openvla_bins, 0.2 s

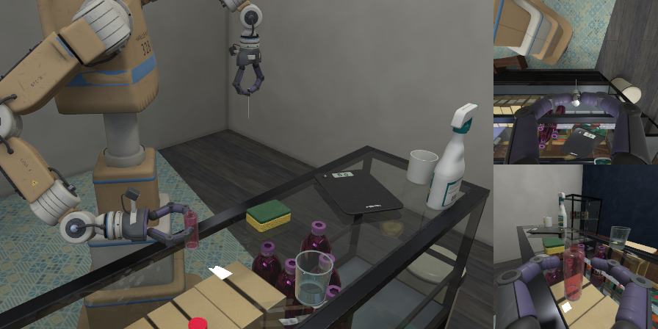R -115 124 905, 99 -2 14, 14 45 -88, 43, tips 0 -31 130, 0 29 131. L 5 -221 1324, -2 89 45, 71 -30 64, 10, tips 0 14 130, 0 -13 131. Camera 585, 2 -89 -45

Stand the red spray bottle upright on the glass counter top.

128 128 128 128 128 128 82 128 128 128 128 128 128 128 128 128 128 128 128 0 128 128 128 128 128 128
